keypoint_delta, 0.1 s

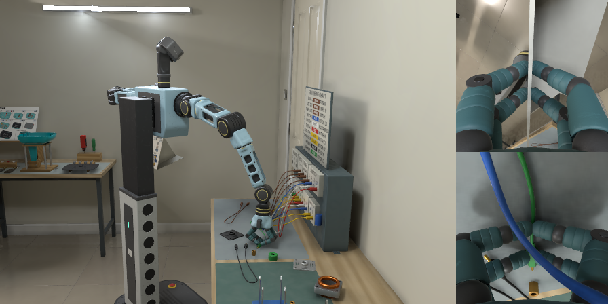R 142 718 1543, -3 100 -7, 92 0 -38, 0, tips 19 -6 109, 19 7 109, -19 10 108, -19 -10 108. L -468 353 2551, -20 97 -15, 78 25 58, 0, tips 19 4 129, 19 -8 129, -19 -9 130, -19 3 129. Base. Camera 713, 0 21 98, 100 -1 0

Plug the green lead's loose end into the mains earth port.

R500470499t500504497i500494496m500497498r500503498 L501499500499500499499500499t500482489i500534473m500538469r501467473 B500500500
